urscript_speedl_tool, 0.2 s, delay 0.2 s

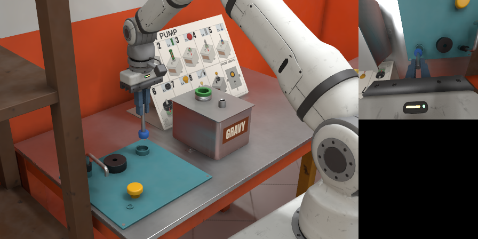R -98 577 1136, 0 100 1, -72 0 -69, 11. Base. Camera 1480, 0 47 88, 100 -1 0

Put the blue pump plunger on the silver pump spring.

speedl(in_tool([0.037, -0.165, -0.160, 0.00, 0.00, 0.00]), a=5)
rq_move(237)
set_base([0.000, 0.000, 0.00])
